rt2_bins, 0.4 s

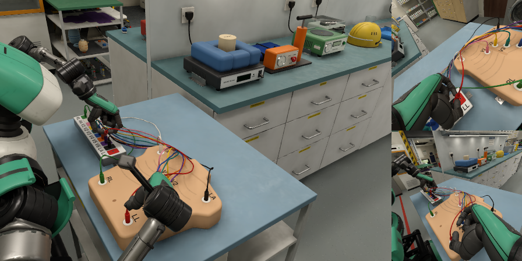R 310 -287 996, -34 60 -72, 87 50 0, 6, tips 18 32 107, 18 62 108, 7 43 74, -10 41 66, -21 39 59. L 375 58 950, -21 -15 -97, -95 26 16, 1, tips 18 -36 106, 18 -58 108, 6 -45 62, -10 -43 56, -22 -42 51. Base. Camera 95 -792 1523, 51 68 -53, 82 -57 5

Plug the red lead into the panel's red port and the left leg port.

0 128 128 128 128 128 128 240 128 128 128 128 128 128 128 128 128 128 128 128 128 128 128 130 127 129 84 134 107 255 128 128 128 128 128 128 128 128 128 128 128 128 128 128 128 128 128 128
